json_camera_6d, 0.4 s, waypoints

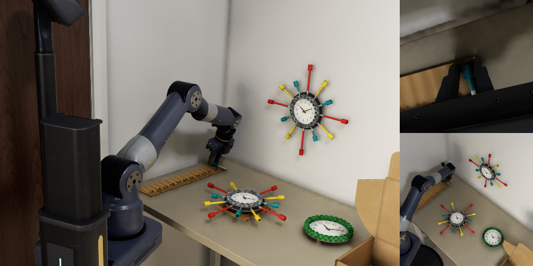R 55 120 2138, -29 79 53, 72 -19 67, 24. Camera 1607, 4 -95 -31
{"arm": {"position": [0.055, 0.120, 2.138], "rotation": [-0.632, -0.577, 0.518, 0.720, -0.190, 0.668], "gripper": 0.024}}

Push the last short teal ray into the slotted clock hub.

{"arm": {"position": [0.055, 0.121, 2.140], "rotation": [-0.638, -0.575, 0.513, 0.714, -0.191, 0.674], "gripper": 0.024}}
